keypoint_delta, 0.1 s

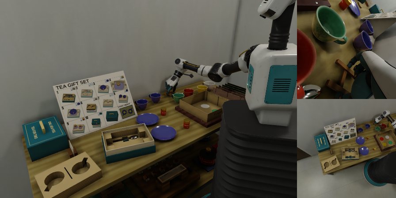R 153 652 1455, -18 97 16, -67 0 -74, 42, tips 15 8 122, 15 85 120, 6 45 62, -10 42 56, -22 42 51. Base. Camera 673, -1 43 90, 100 3 0

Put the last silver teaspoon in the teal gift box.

R500502500491501489510501512t500509499i501490499m500500500r500500500l501499500 B500500500
